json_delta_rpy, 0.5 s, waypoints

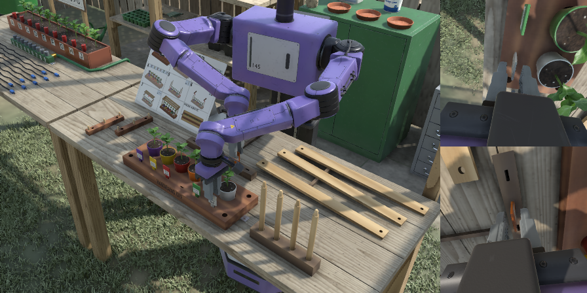R 370 0 80, -1 0 -100, 98 -18 -1, 22. L 609 57 96, 0 -1 -100, -99 17 0, 22. Base. Camera 1463 633 1008, -68 -44 -58, -54 84 -1

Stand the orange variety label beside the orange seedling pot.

{"right": {"position": {"x": -0.3, "y": 1.0, "z": -2.6}, "rotation": {"roll": 0.1, "pitch": -0.4, "yaw": 0.0}, "grip": 0.00}, "left": {"position": {"x": -1.2, "y": 0.3, "z": 13.8}, "rotation": {"roll": 0.4, "pitch": 0.0, "yaw": 0.1}}}
